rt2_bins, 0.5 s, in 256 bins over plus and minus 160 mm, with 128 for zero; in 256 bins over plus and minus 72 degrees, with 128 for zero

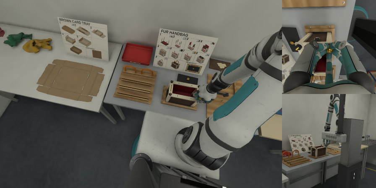R 384 -101 152, 1 0 -100, -59 81 0, 15, tips 0 -15 146, 15 -5 146, 8 14 146, -8 12 146, -14 -5 146. Base. Camera -1 200 938, 38 9 -92, 24 -97 0

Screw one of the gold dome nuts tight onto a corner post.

0 128 128 128 128 128 35 255 128 128 128 128 128 128 129 128 129 128 128 128 128 128 128 128 128 128
